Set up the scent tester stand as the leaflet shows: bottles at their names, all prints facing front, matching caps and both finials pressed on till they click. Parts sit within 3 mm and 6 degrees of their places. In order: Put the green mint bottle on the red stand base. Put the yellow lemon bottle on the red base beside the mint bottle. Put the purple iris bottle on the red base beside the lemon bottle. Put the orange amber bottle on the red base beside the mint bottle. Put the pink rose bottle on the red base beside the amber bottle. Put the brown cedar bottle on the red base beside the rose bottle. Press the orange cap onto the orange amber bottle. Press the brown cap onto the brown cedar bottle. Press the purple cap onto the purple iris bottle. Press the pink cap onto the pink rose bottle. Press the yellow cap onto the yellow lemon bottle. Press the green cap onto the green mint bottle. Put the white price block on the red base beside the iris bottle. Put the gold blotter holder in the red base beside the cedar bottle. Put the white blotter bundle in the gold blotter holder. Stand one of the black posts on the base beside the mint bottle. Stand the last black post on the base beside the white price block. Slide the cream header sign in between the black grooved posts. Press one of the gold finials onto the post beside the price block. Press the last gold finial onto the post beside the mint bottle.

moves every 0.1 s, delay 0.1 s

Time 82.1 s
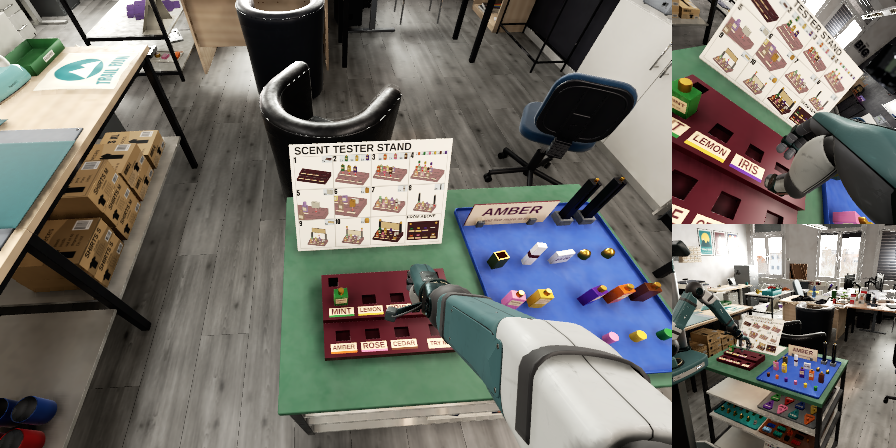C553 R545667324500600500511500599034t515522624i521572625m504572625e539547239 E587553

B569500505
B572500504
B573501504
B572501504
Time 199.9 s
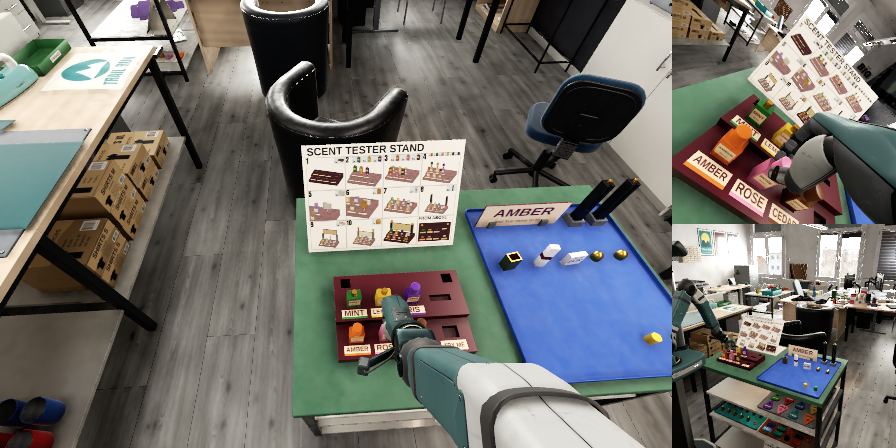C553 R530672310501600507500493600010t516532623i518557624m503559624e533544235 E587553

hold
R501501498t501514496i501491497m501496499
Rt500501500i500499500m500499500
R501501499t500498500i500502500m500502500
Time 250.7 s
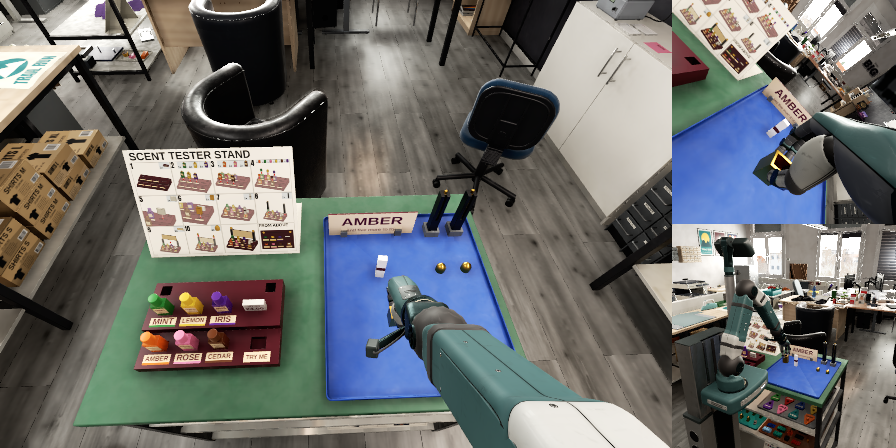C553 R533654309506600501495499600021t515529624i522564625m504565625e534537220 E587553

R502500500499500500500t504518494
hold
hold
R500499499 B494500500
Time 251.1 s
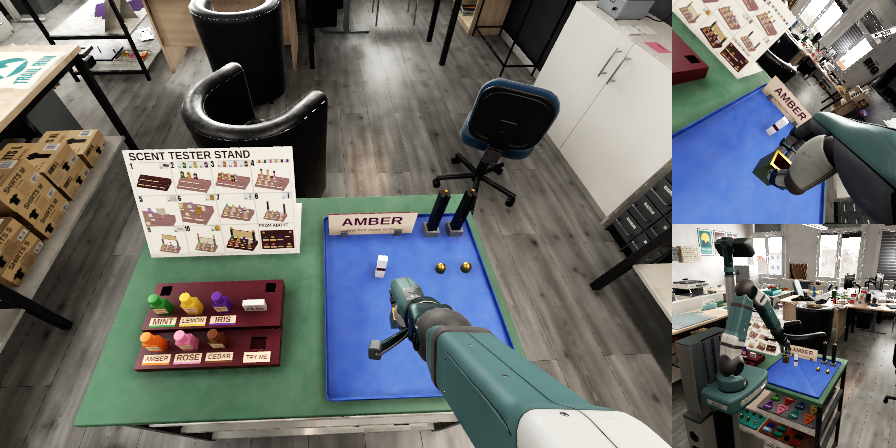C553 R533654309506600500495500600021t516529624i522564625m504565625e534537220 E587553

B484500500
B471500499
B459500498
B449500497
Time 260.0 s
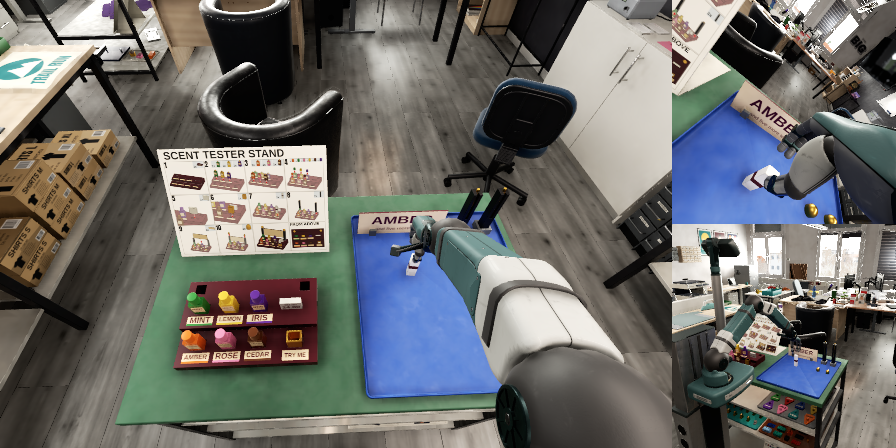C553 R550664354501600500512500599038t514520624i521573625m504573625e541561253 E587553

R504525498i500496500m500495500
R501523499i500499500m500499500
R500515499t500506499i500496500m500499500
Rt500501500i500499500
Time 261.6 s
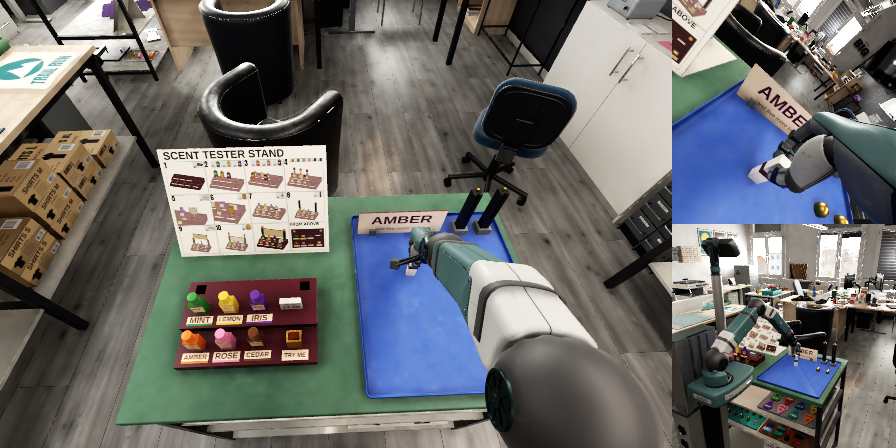C553 R551674354503600500509500600012t515532624i521558625m504559625e542565257 E587553

R500498499
R498489495t501511497m500496499
R494479489500499500500i500493498
R486475475500498500500
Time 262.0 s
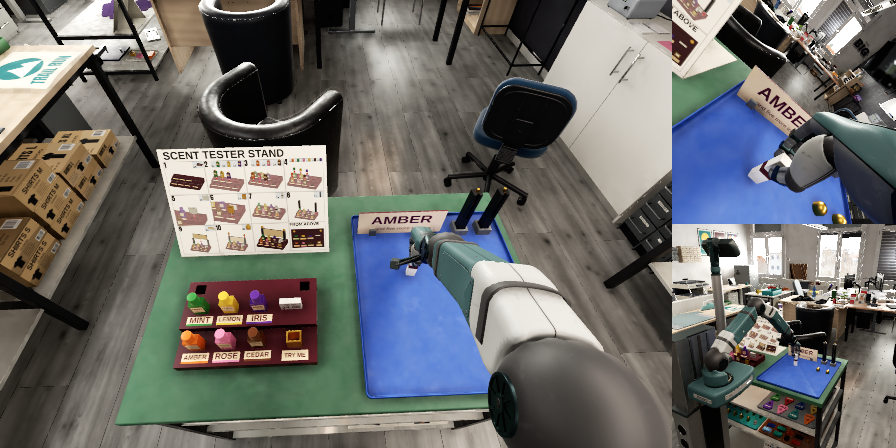C553 R550670351503600500509500600010t515533624i521559625m504559625e541562254 E587553

R479477462500497500500
R475479455500496500500
R474479454499496500500
R475480454499496500500
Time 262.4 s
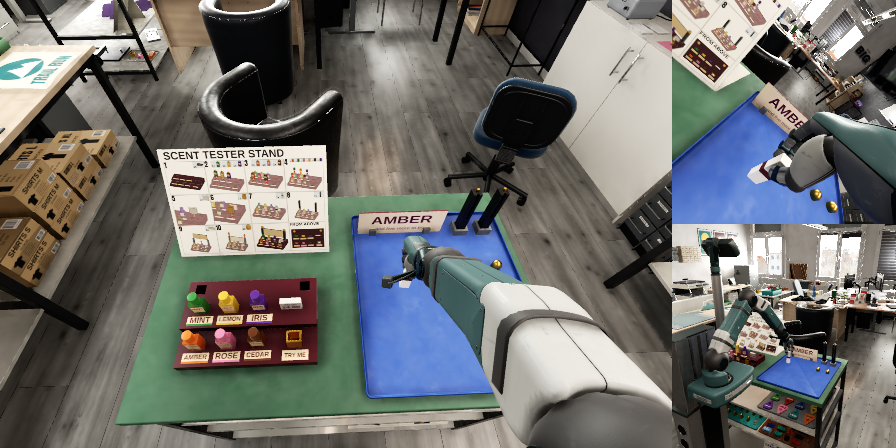C553 R541661335503600501504499600010t515533624i521559625m504559625e537549241 E587553

R474480454499495500500
R474480454499495500500
R475481456499495500500
R479484463499496500500
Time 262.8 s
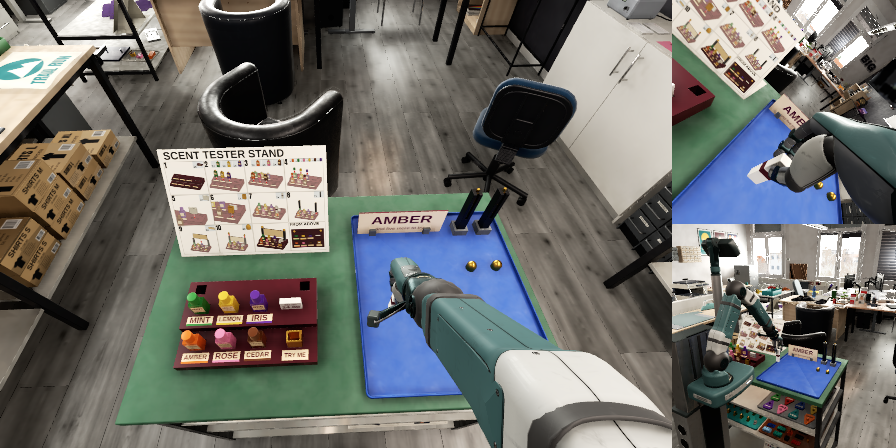C553 R533654318503600501498499600010t515533624i521559625m504559625e534540228 E587553

R483488473499496500500
R490494486
R495498495
hold
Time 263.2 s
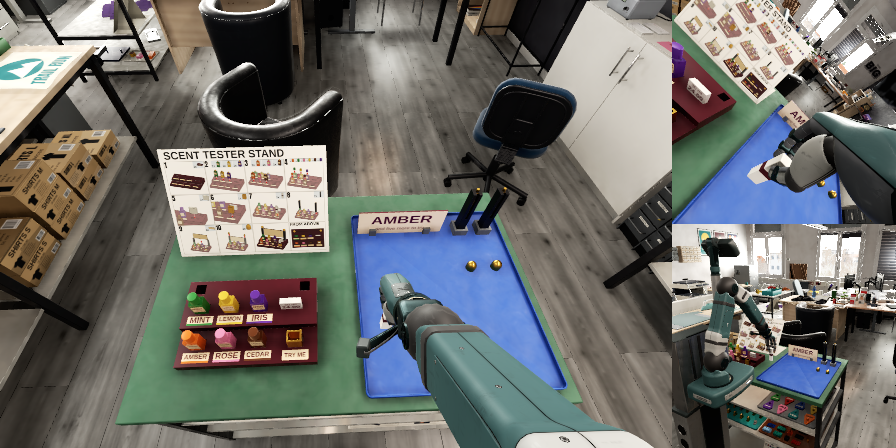C553 R527650309503600501493499600010t515533624i521559625m504559625e533535217 E587553

hold
hold
hold
B497500500
B488500500
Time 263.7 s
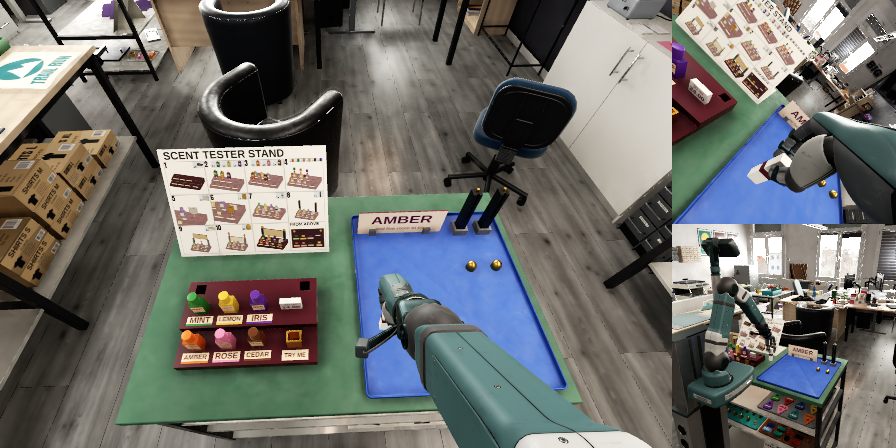C553 R527650309503600500493500600010t515533624i521559625m504559625e532535217 E587553

B474500499
B460500498
B449500497
B441500497
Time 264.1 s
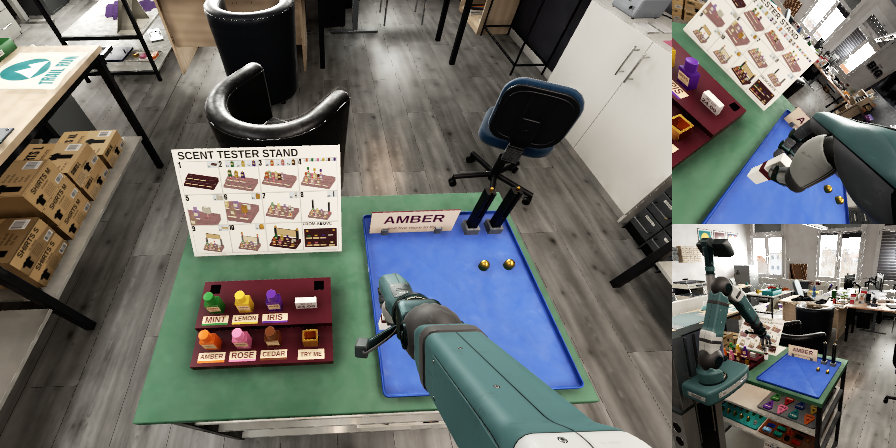C553 R527650309503600500493500600010t515533624i521559625m504559625e535535217 E587553

B436500496
B435500496
B439500497
B445500497
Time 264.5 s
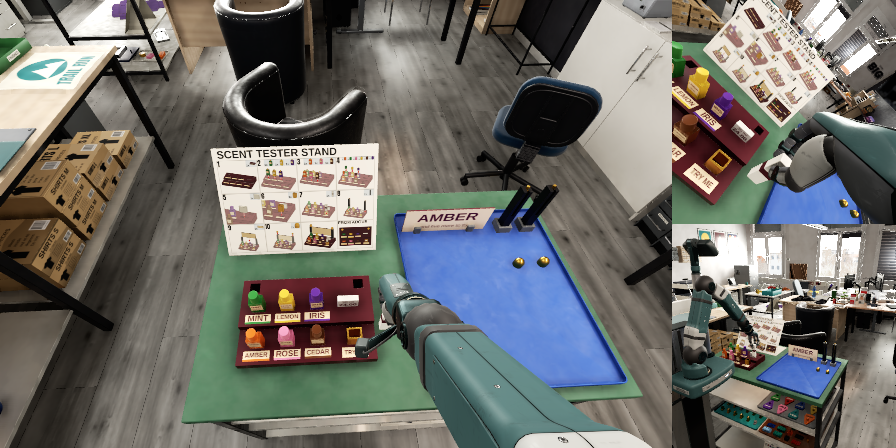C553 R527650309503600500493500600010t515533624i521559625m504559625e533535217 E587553

R502500500 B454500497
B465500498
B480500500
hold
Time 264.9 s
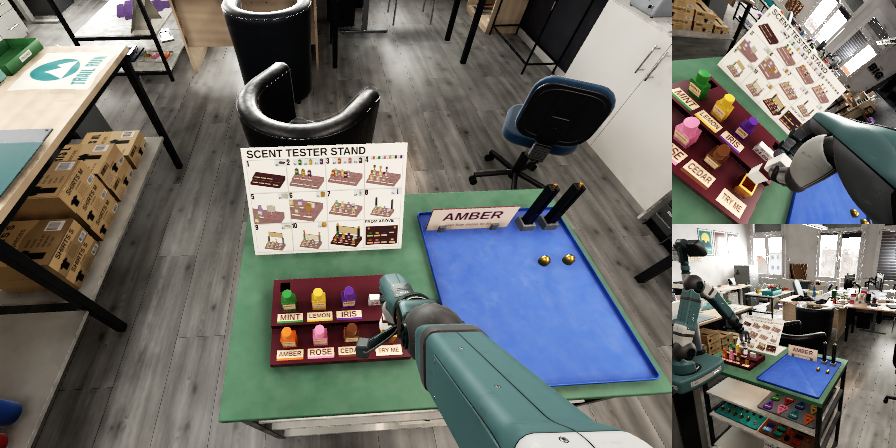C553 R527650309504600500494500600010t515533624i521559625m504559625e533535217 E587553

hold
hold
hold
R506509500501500499500 B500500500
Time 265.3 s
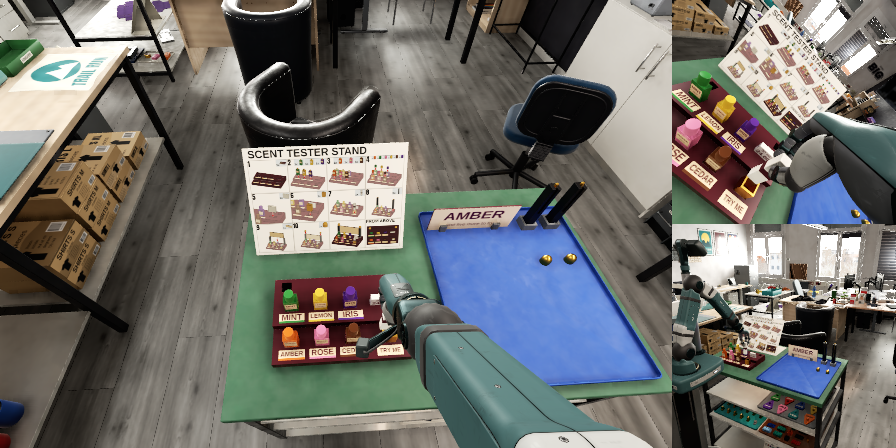C553 R527650309503600500493500600010t515533624i521559625m504559625e532535217 E587553

R514518500502500498500
R512520500
R504516500501499499500
R501511500
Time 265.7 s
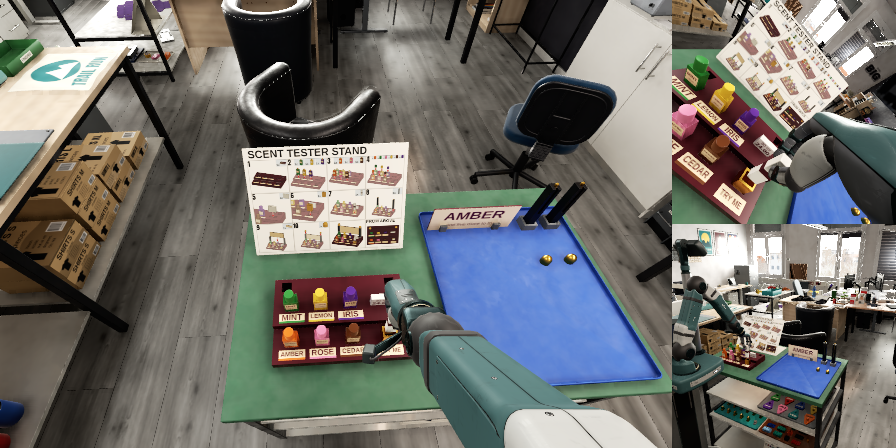C553 R530656309505600502494498600010t515533624i521559625m504559625e533537221 E587553

R501508500500500500500
R501504500t502510498m500495498
hold
hold
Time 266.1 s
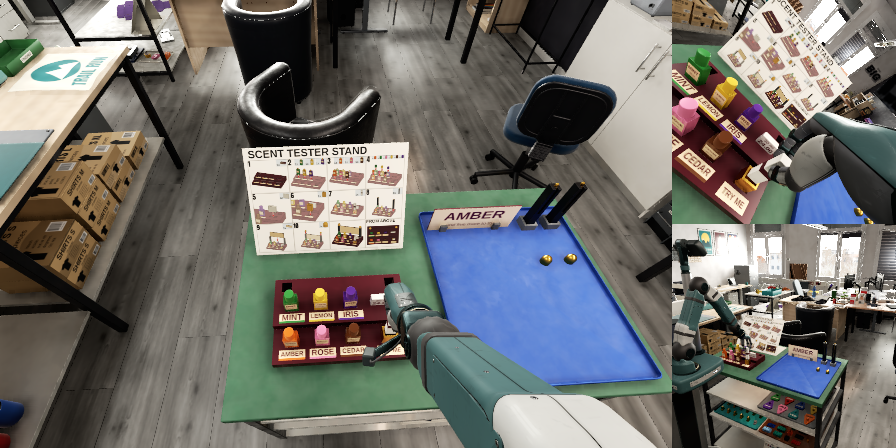C553 R531659309506600502493498600010t516533624i521559625m504558625e533538224 E587553

hold
R500500500
R501502500
R501504499
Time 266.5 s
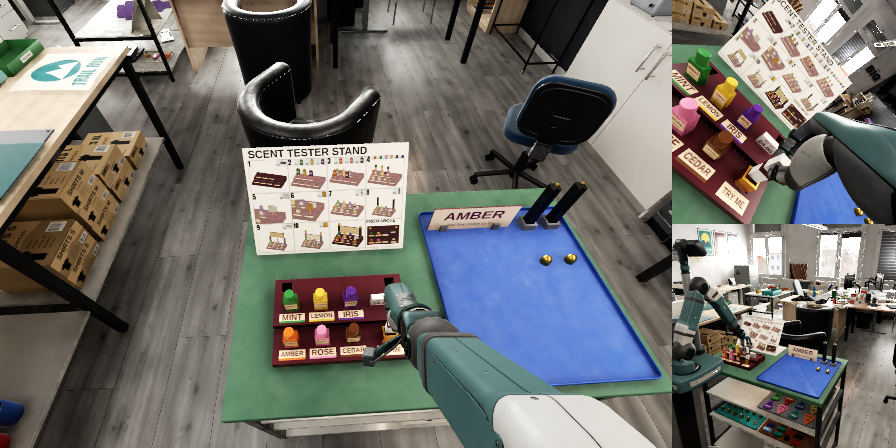C553 R531659309506600502493498600010t516533624i521559625m504558625e533538224 E587553

R501505499
R500506499
R500507499
R500500500500500500500
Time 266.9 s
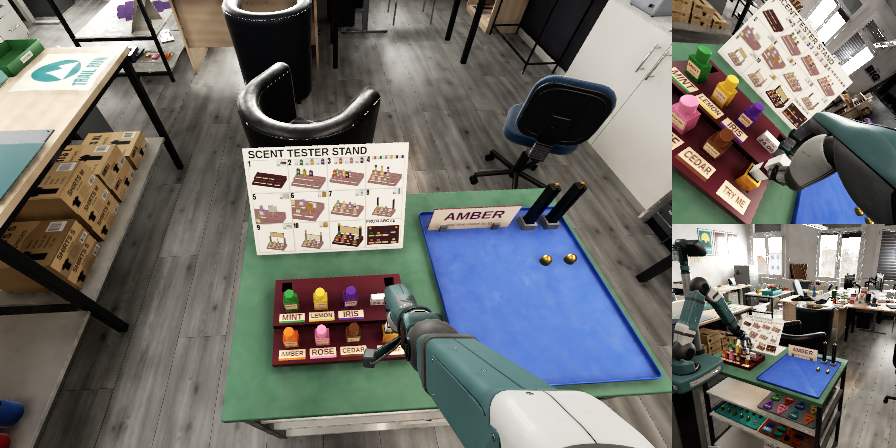C553 R531661309506600503493498600010t516533625i521558625m504557625e533539225 E587553

Rt500511496m501497499
hold
hold
hold
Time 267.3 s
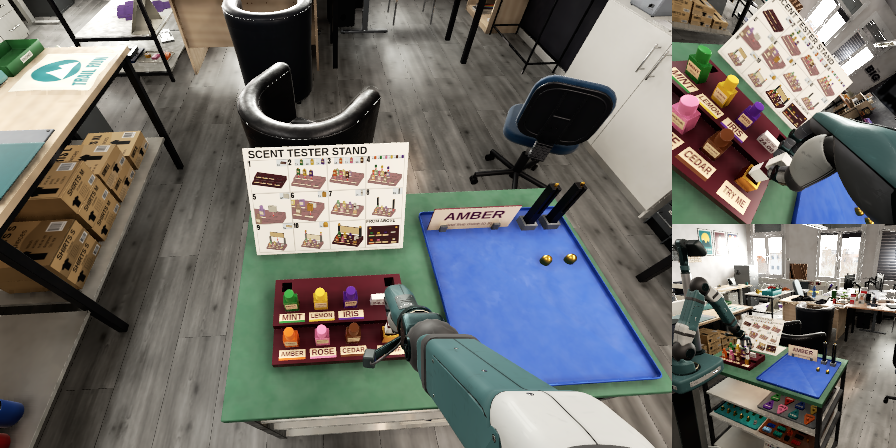C553 R531660309506600503493498600010t516533624i521559625m505558625e533539225 E587553

hold
R500496499
R500493499
R500494499
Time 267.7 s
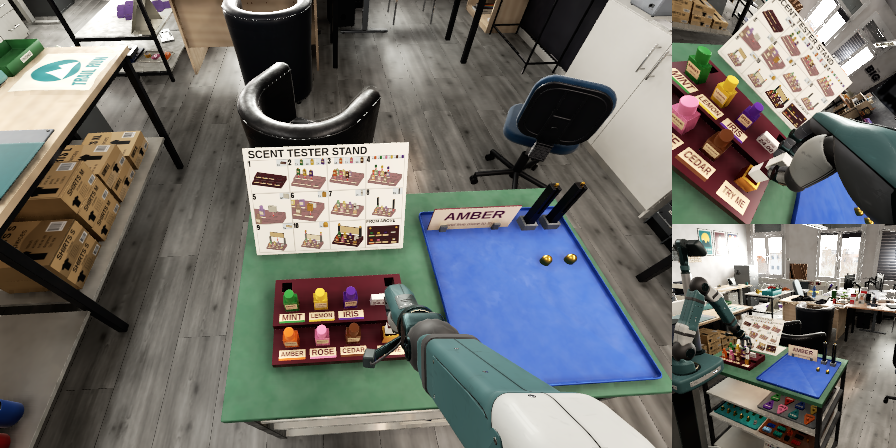C553 R531659309506600503493498600010t516533624i521559625m505558625e533538224 E587553

R500497500
hold
hold
hold
R500502499
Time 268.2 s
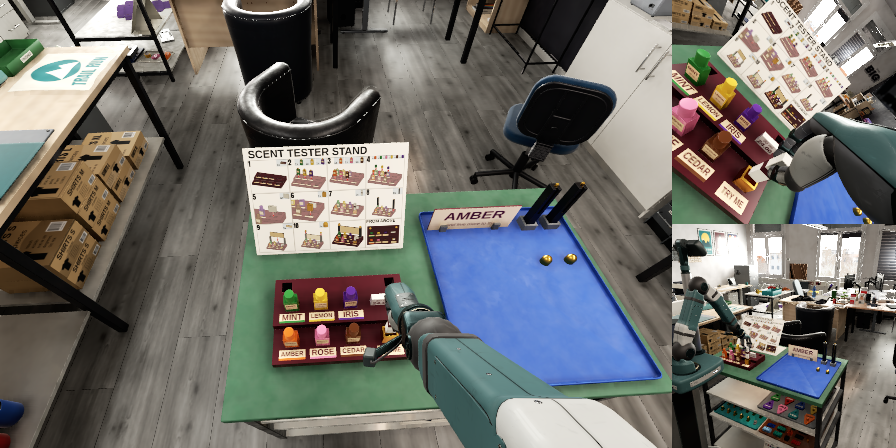C553 R531658309506600503493498600010t516533624i521559625m505558625e533538223 E587553

R501504498
R501506498
R500506499
R500506499
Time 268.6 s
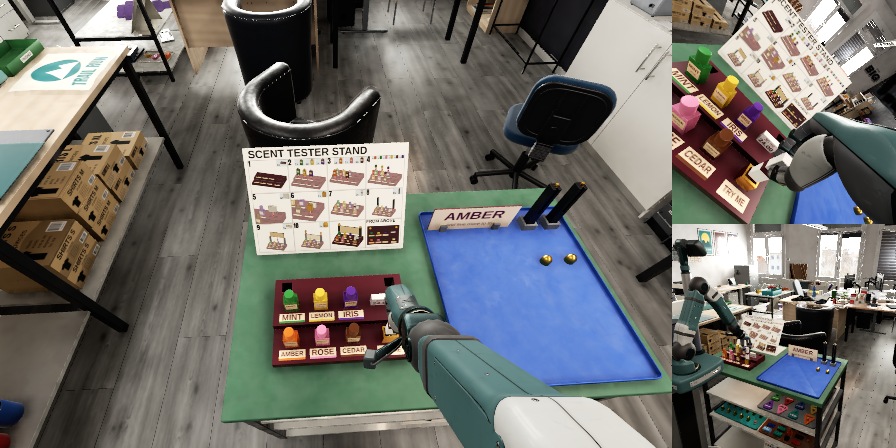C553 R531660308506600503493498600010t516533624i521559625m505558625e533539225 E587553

R500506499
R500506500
R500506500
R500505500
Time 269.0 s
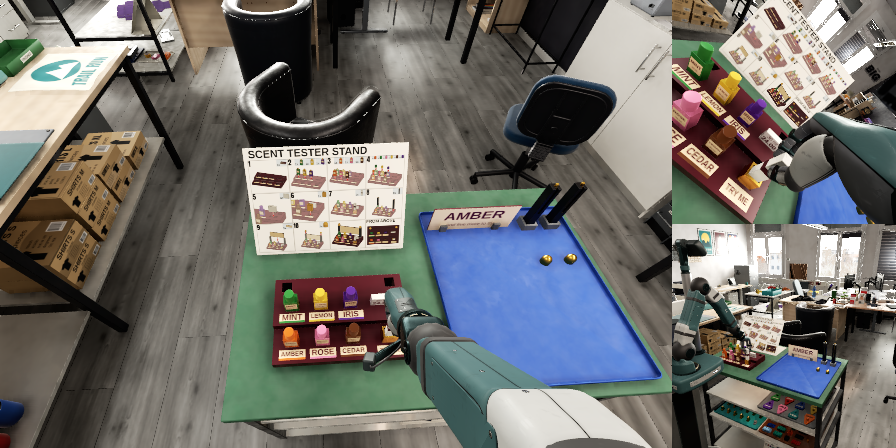C553 R531663308506600503493498600010t516533624i521559625m505558625e533540227 E587553

R500506499t499511497i499494498m500496498
R500506499
R500506500
R500505500
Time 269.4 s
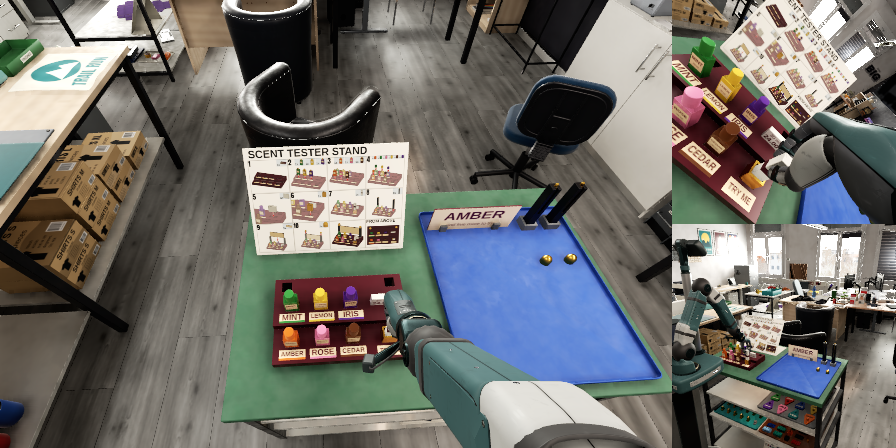C553 R531665308506600502493498600010t516533624i521559625m505558625e533541229 E587553

R500505500
R500506500
R500506500
R500506500
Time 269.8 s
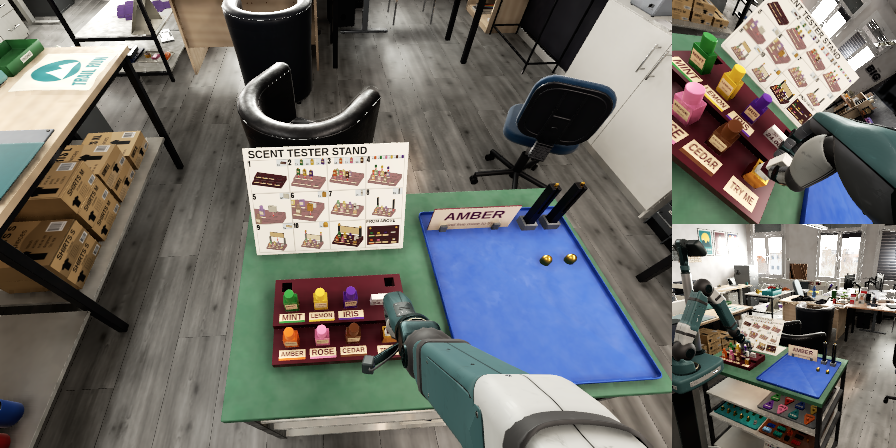C553 R531667308506600503493498600010t516533624i521559625m505558625e533541230 E587553

R500506499
R500506500
R500506500
R500505500
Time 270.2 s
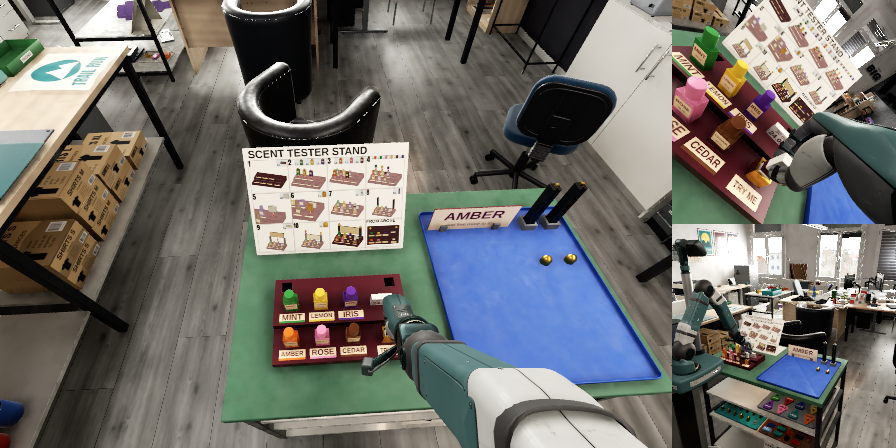C553 R531670308506600503493498600010t516533624i521559625m505558625e533543232 E587553

R500503499
hold
hold
hold
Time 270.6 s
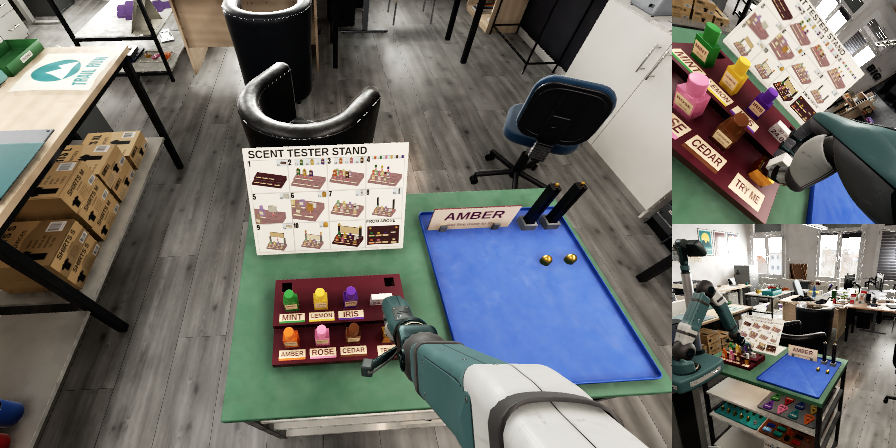C553 R531671308506600503493498600010t516533624i521559625m505558625e533543234 E587553

Rt500505498i500497499m500498499
Rt501500500i500499500m500499500
Rt500498500i500502500m500502500
Rt500496500i500504500m500504500
Rt499490500i500512500m500512500
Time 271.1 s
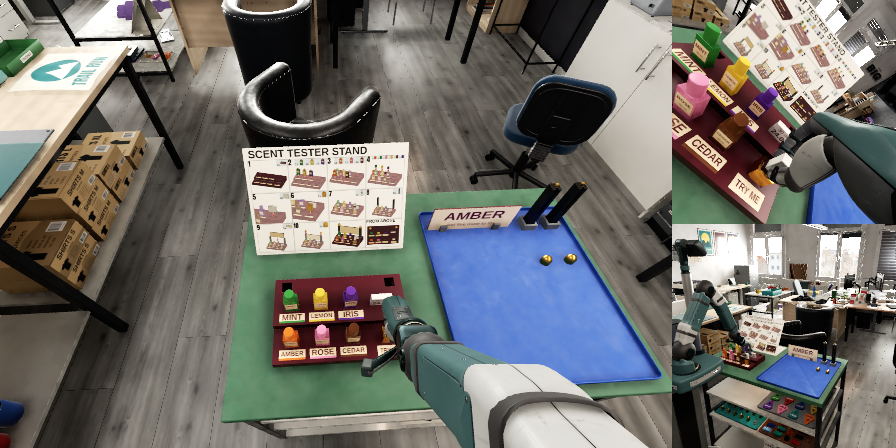C553 R531671308506600503493498600014t516531624i521560625m504560625e533543233 E587553

Rt499490500i500512500m500512500
Rt500493500i500508500
Rt500498500
hold
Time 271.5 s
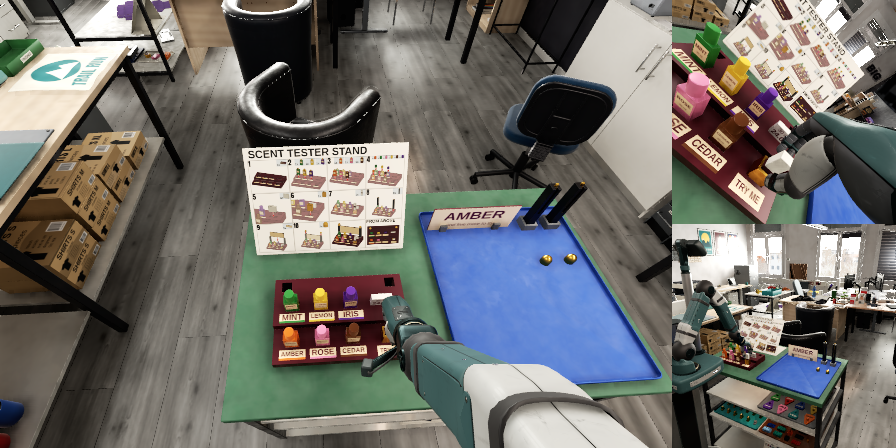C553 R531671308506600503493498600035t515522624i521572625m504571625e533543234 E587553

hold
R500492500
R500479500
R501471500497505504500
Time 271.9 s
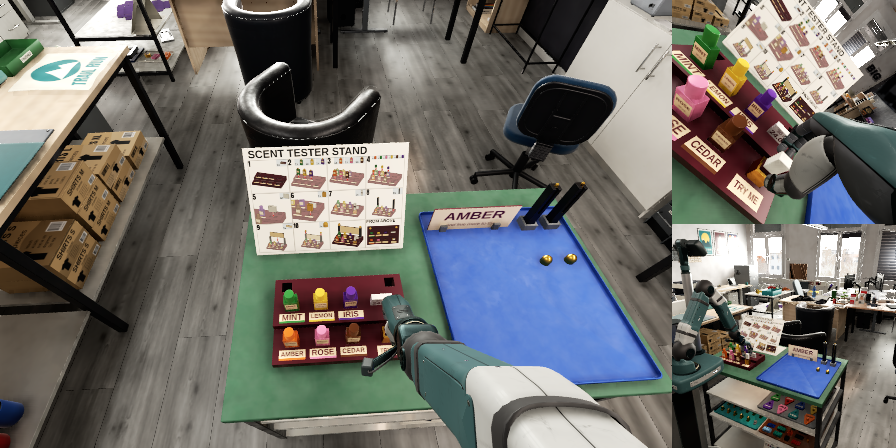C553 R531669308506600503493498600036t515521624i521572625m504572625e533543232 E587553

R502473501492514509500
R503479502489521514500
R503483503488525515500
R503485502487526514500
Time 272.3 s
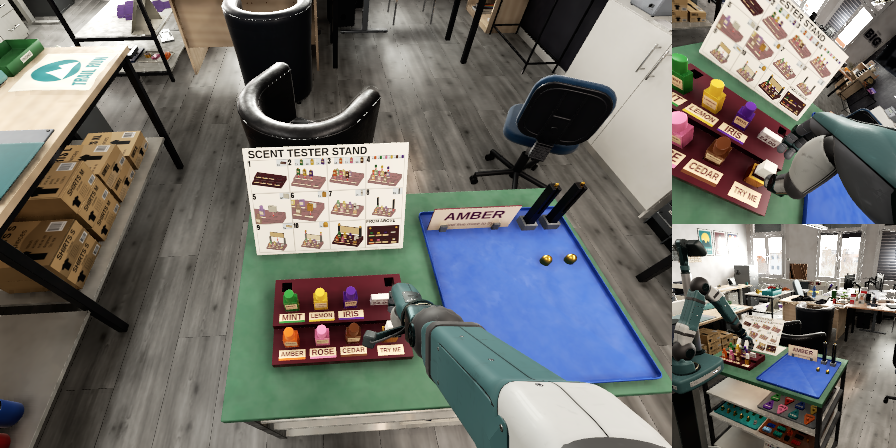C553 R531658308488599490519512597036t515521624i521572625m504572625e534538224 E587553

R503486501487526513500
R503486501487527512500
R503486501487528511500
R503487500487528510500
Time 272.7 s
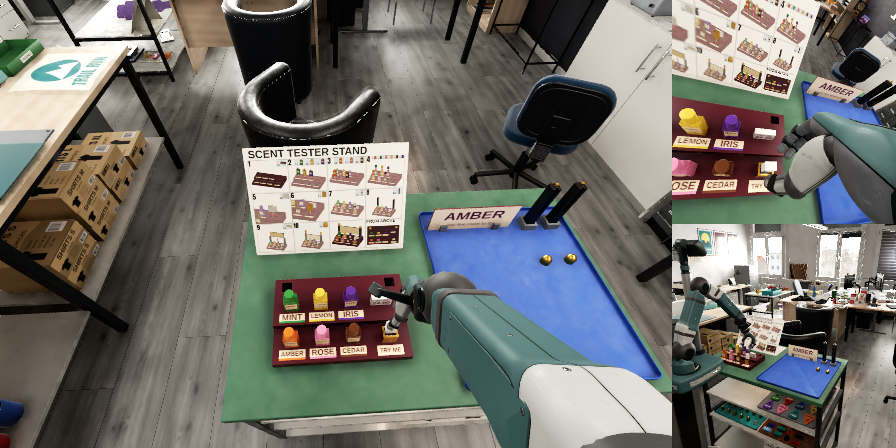C553 R531653308467593482547532582036t515522624i521572625m504572625e535538224 E587553

R503487500487528508500
R503486500487528507500
R502486499487528506500
R502486499486529505500
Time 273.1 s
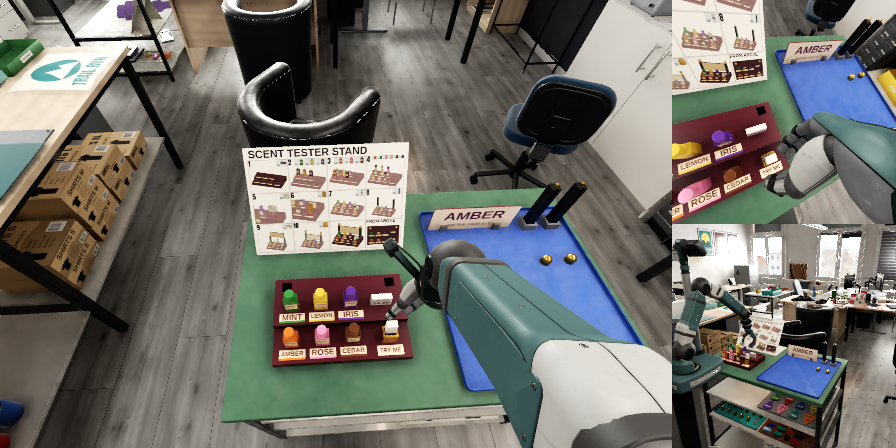C553 R532646308447584484571554545036t515521624i521572625m504572625e535539226 E587553

R504487500486529503500
R509490501487529502500
R516494502488529501500
R521497503488529500500
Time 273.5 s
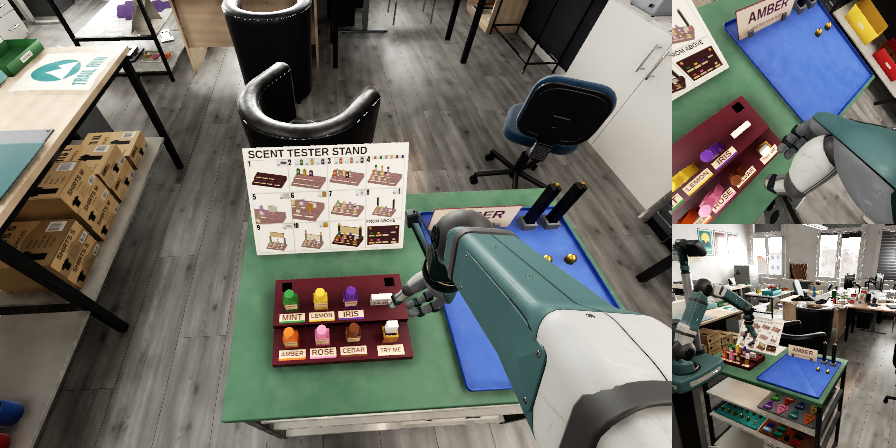C553 R535641309440579493580561502036t515521624i521572625m504572625e537541230 E587553

R524500504488529499500
R526500505487530498500
R526500505487530497500
R525500505487529496500
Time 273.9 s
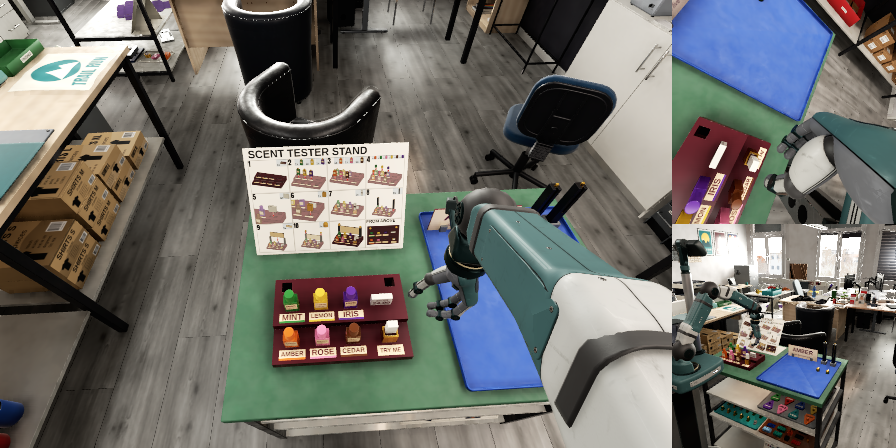C553 R545641311441580503574556463036t515521624i521572625m504572625e540545235 E587553

R525500504487528495500
R525499505487528494500
R525499506486528493500
R523500506486528492500
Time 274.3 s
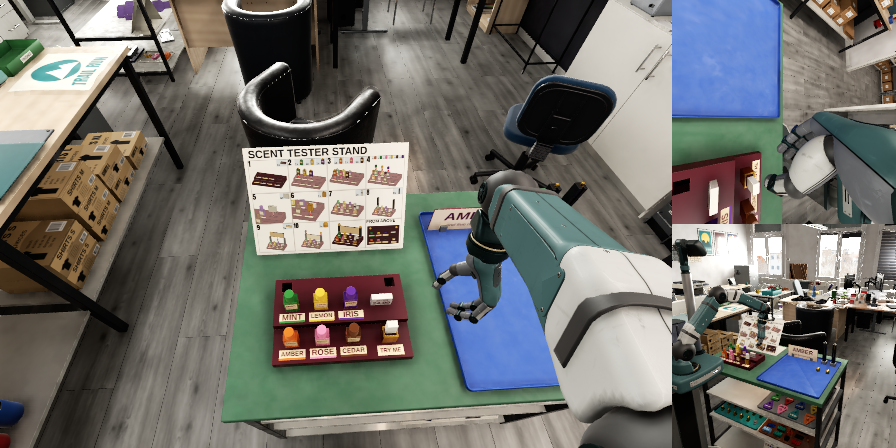C553 R557641314451587511550538423036t515521624i521572625m504572625e546554246 E587553

R520500505485527491500
R516500504484526490500
R513500504483525489500
R510500504485521489500
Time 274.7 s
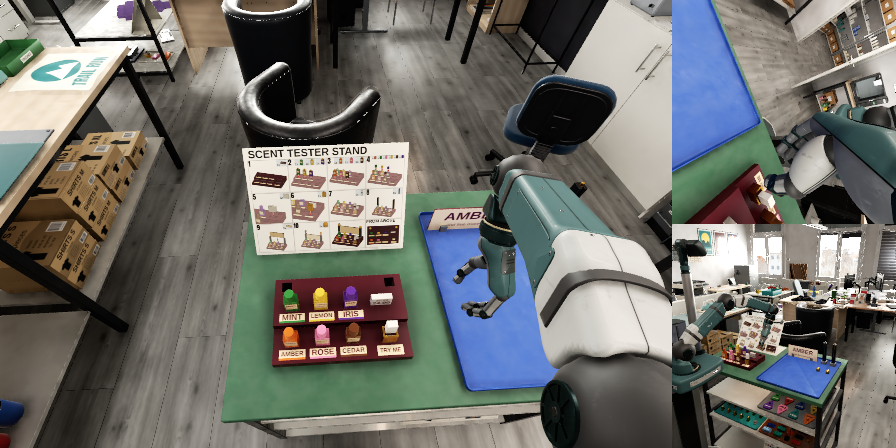C553 R564641315465593508524517404036t515521624i521572625m504572625e550562253 E587553

R507500503488516491500
R504500501492510494500
R502500500496505497500
hold
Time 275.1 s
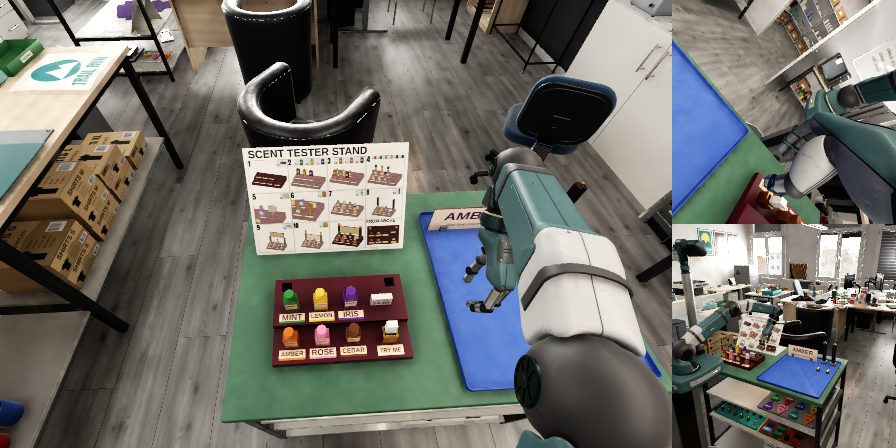C553 R568641316477597499504500400036t515521624i521572625m504572625e552573260 E587553

hold
hold
B501500500
B506500500
R500500500 B512500500
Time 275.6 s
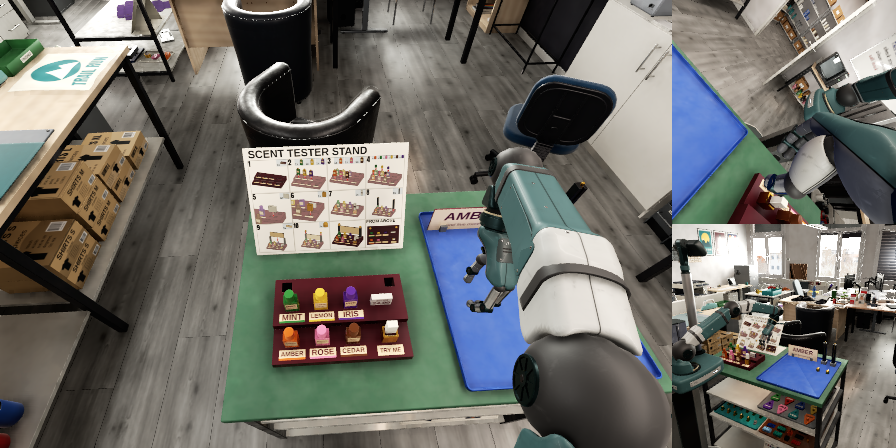C553 R568641316477597499503499400036t515521624i521572625m504572625e552574260 E587553

B519500500
B526500500
B533500501
B538500501
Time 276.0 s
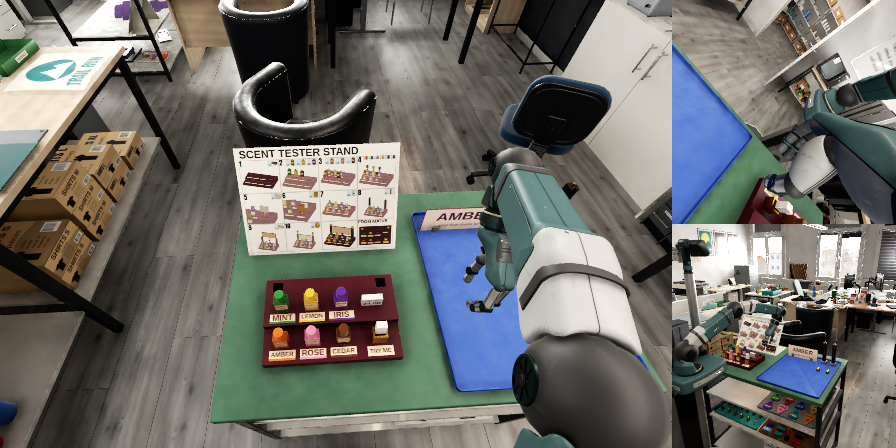C553 R568641316477597499503500400036t515521624i521572625m504572625e553574260 E587553

B544500501
B550500500
B555500501
B559500501
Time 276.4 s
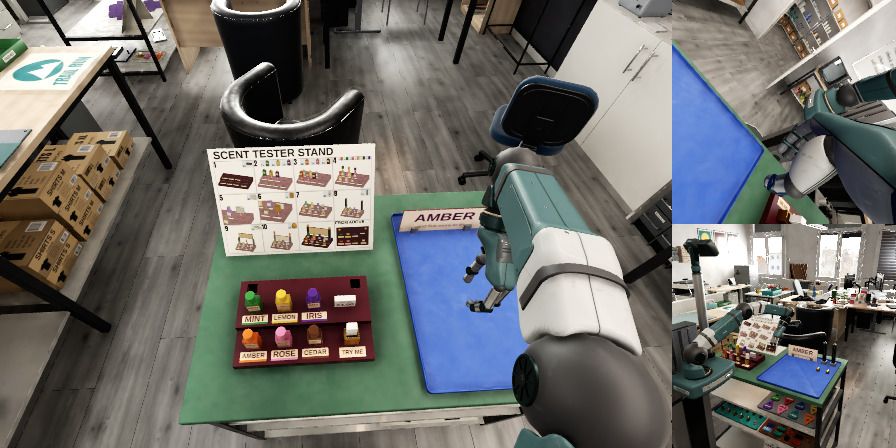C553 R568641316477597499503500400036t515521624i521572625m504572625e555574260 E587553

B563500501
B567500500
B570500500
B573500501
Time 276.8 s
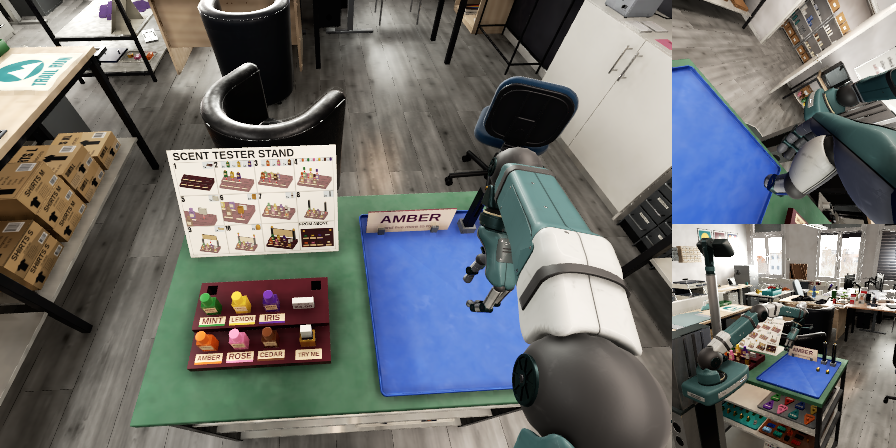C553 R568641316477597499503500400036t515521624i521572625m504572625e552574260 E587553

B574500501
B576500501
B577500501
B577500501
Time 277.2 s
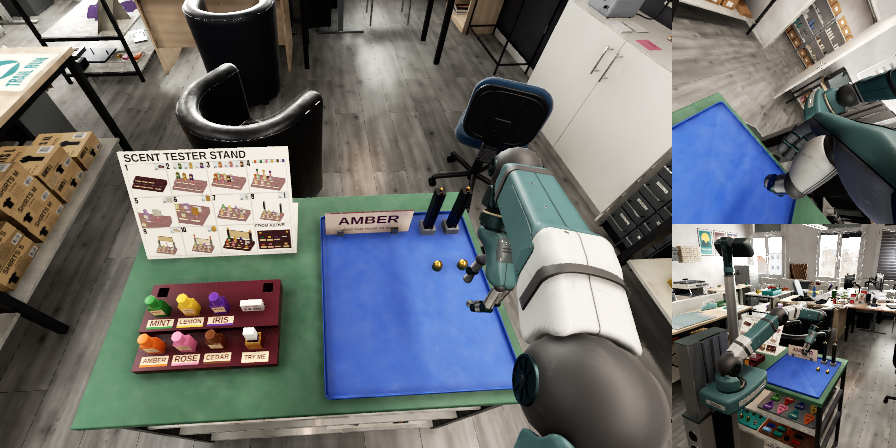C553 R568641316477597499503500400036t515521624i521572625m504572625e556574260 E587553

B576500501
B575500501
B574500501
B572500501
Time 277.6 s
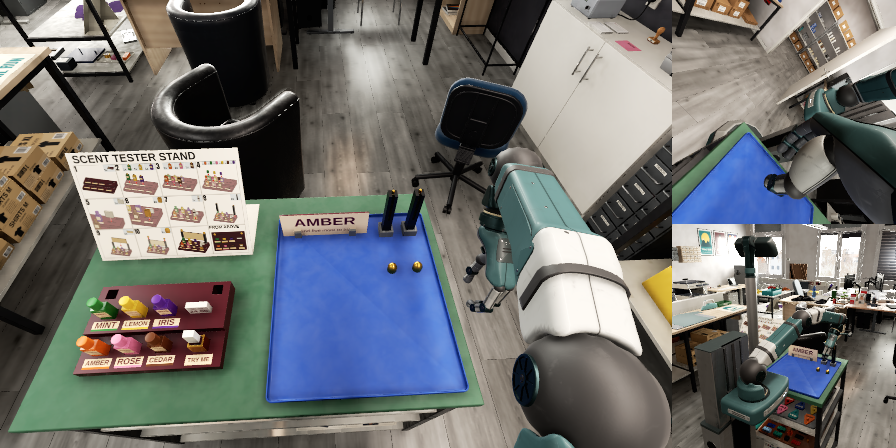C553 R568641316477597499503500400036t515521624i521572625m504572625e552574260 E587553

B568500501
B565500501
B562500500
B557500500
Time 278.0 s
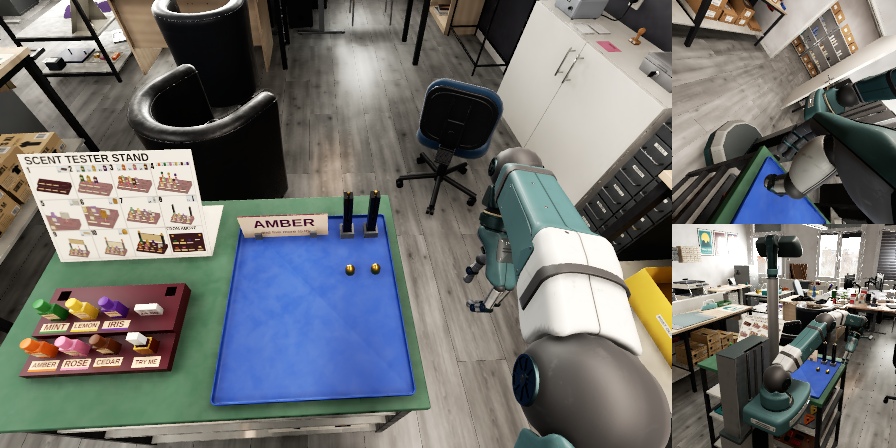C553 R568641316477597499503500400036t515521624i521572625m504572625e555574260 E587553

B552500500
B547500501
B542500501
B535500501
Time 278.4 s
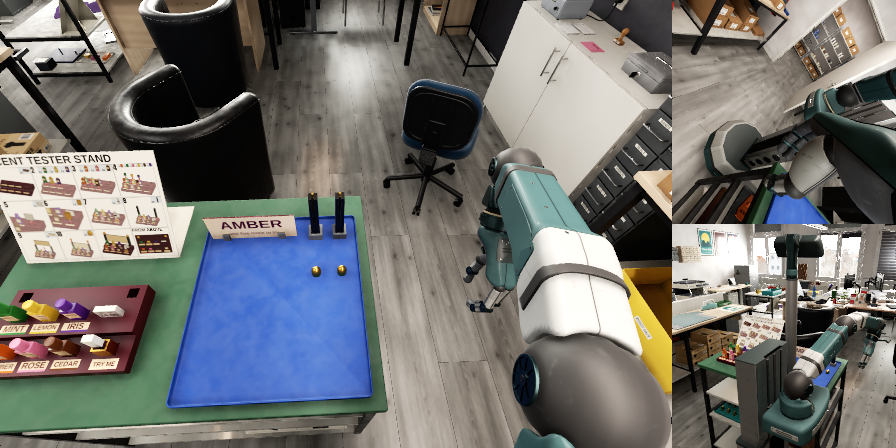C553 R568641316477597499503500400036t515521624i521572625m504572625e552574260 E587553

B529500500
B523500500
B516500500
B509500500
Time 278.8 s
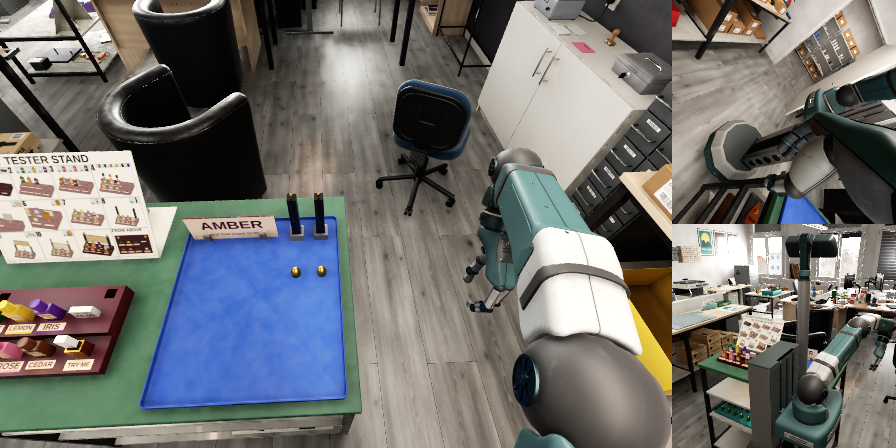C553 R568641316477597499503500400036t515521624i521572625m504572625e552574260 E587553

B504500501
B503500505
B506500511
B510500518
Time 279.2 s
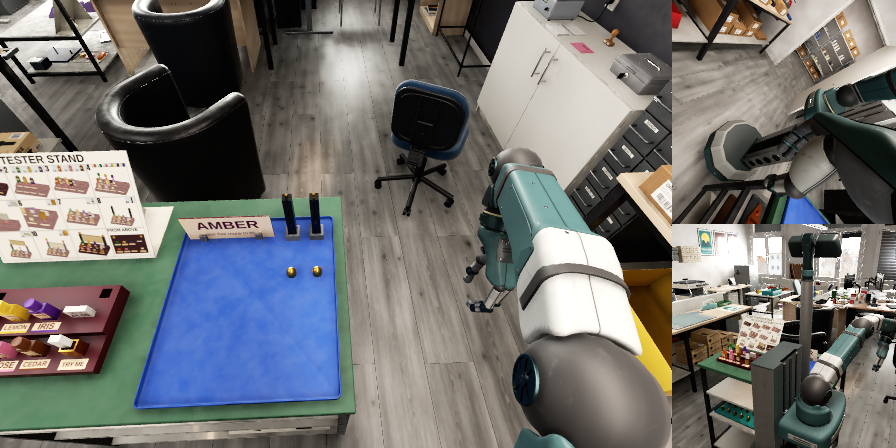C553 R568641316477597499503500400036t515521624i521572625m504572625e552574260 E587553

B514500526
R499500500 B518501533
B522501540
B526501545
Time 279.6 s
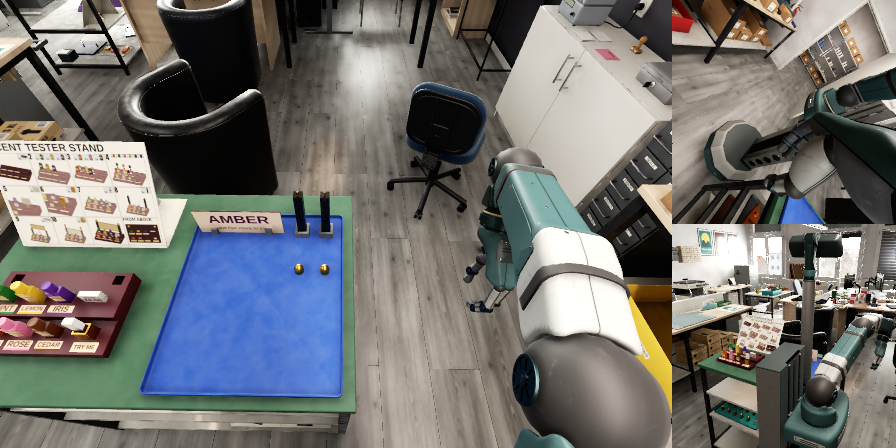C553 R568641316477597499503500400036t515521624i521572625m504572625e552574260 E587553

B530501550
B533502557
R500500500 B536502563
B538502567
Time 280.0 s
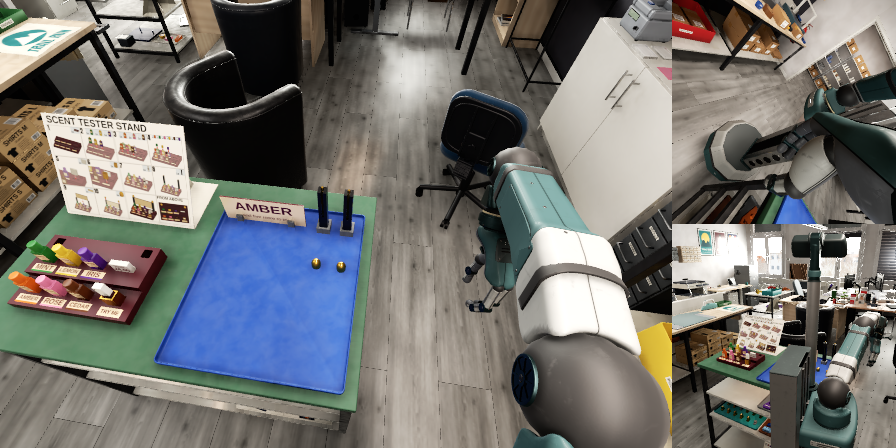C553 R567641316477597499503500400036t515521624i521572625m504572625e552574261 E587553

B541503571
R500500500 B543503576
B546503579
B547504581
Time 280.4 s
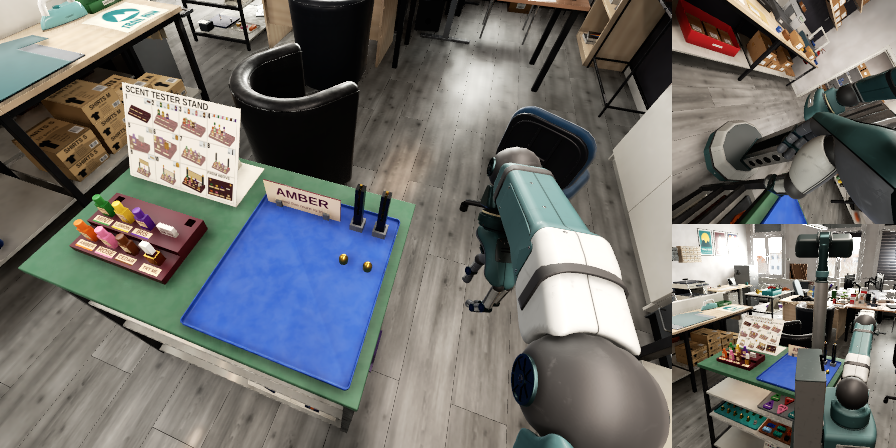C553 R567641316477597499504500400036t515521624i521572625m504572625e552574261 E587553

B548504584
B549504586
B550504586
B551504588
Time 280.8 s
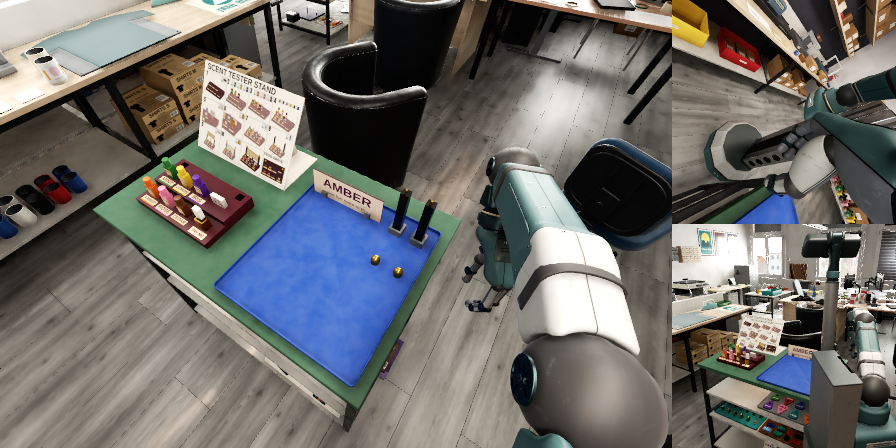C553 R567641316477597499504499400036t515521624i521572625m504572625e552574260 E587553

B551505588
B551505589
B550504586
B549504583
